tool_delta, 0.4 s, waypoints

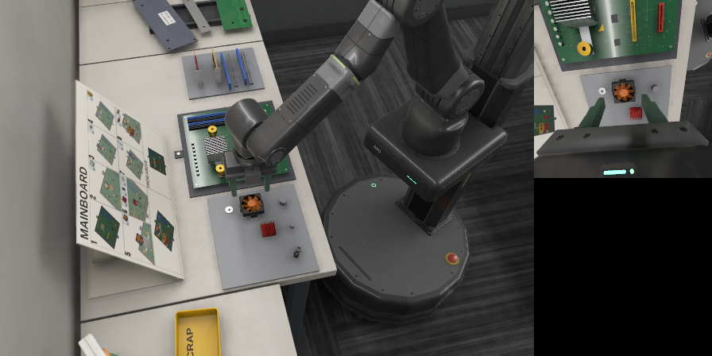R -26 958 648, 0 100 0, 98 0 19, 65. Base. Camera 1882, 1 82 58, 100 -1 0

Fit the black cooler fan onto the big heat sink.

R495502521500500497503 B500500500
